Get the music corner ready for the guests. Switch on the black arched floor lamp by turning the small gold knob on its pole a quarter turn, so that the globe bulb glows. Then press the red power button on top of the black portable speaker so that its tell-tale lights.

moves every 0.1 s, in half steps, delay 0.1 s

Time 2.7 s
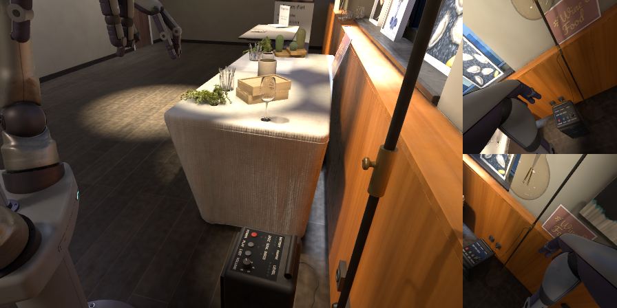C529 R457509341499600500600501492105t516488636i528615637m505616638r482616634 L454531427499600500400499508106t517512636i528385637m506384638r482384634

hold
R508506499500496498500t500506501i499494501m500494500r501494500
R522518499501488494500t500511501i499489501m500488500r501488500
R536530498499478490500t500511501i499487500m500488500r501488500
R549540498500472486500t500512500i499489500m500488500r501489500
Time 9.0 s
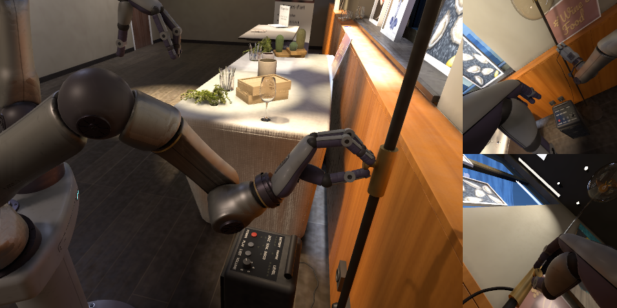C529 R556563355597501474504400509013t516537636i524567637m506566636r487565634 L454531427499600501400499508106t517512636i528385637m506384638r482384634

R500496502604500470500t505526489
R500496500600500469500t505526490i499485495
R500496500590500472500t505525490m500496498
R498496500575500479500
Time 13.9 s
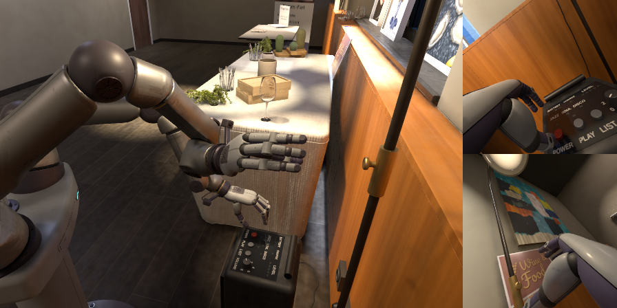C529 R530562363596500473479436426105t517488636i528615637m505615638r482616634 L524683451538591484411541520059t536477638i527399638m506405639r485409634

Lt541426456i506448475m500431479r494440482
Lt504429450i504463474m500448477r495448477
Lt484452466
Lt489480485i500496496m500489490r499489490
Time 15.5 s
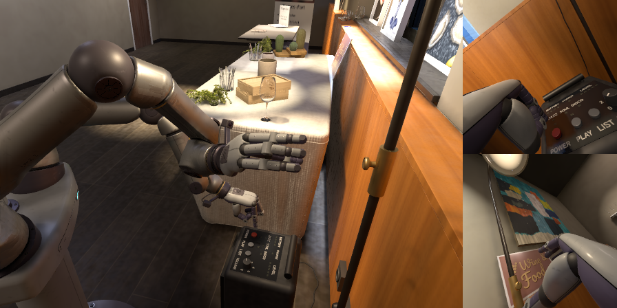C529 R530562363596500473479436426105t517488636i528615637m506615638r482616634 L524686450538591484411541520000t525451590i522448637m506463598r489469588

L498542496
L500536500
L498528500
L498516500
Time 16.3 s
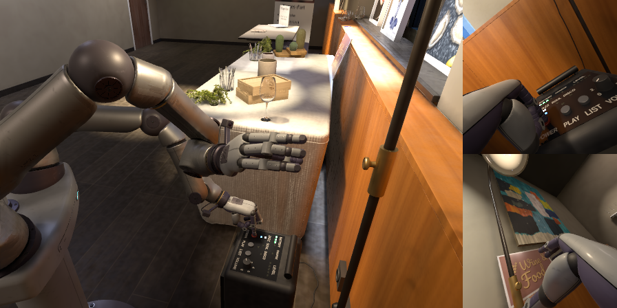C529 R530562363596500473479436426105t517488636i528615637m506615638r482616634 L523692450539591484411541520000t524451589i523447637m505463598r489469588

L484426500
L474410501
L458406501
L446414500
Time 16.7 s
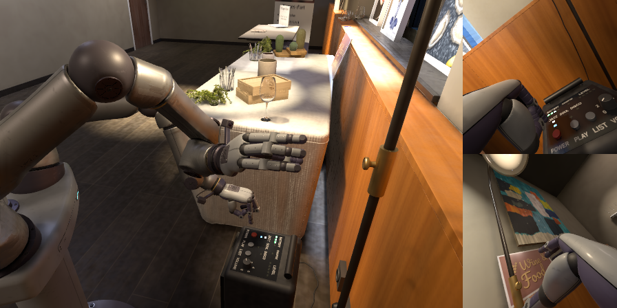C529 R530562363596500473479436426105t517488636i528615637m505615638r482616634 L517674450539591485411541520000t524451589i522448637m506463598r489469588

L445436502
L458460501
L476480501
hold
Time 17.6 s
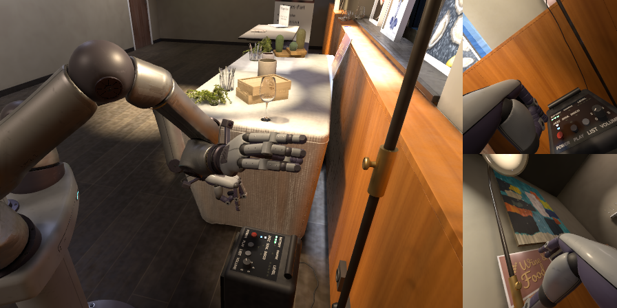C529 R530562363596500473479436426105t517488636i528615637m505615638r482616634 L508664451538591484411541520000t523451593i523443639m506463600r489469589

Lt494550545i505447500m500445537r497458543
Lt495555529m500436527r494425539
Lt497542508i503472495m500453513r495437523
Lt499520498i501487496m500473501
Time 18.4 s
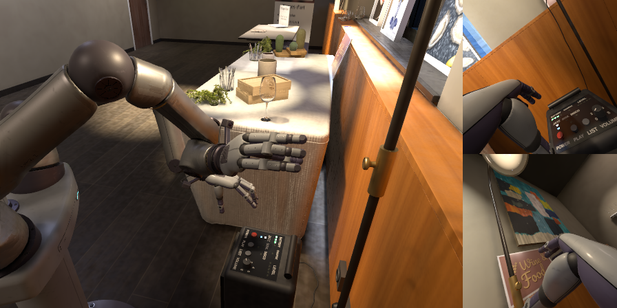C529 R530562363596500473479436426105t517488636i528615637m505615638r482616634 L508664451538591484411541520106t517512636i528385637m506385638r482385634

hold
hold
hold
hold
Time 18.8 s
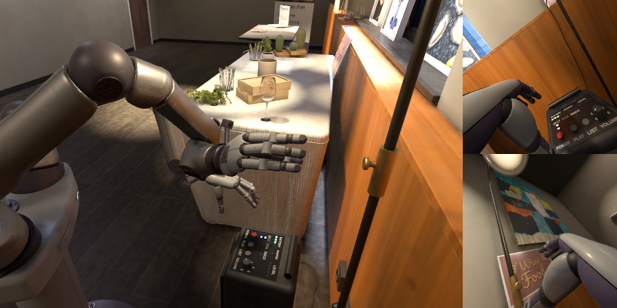C529 R530562363596500473479436426105t517488636i528615637m505615638r482616634 L508664451538591484411541520106t517512636i528385637m505384638r482384634

hold
hold
hold
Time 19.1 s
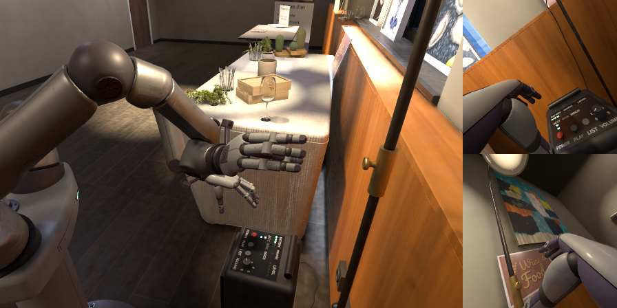C529 R530562363596500473479436426105t517488636i528615637m506615638r482616634 L508664451538591484411541520106t517512636i528385637m506384638r482384634

hold
hold
hold
hold
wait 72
done
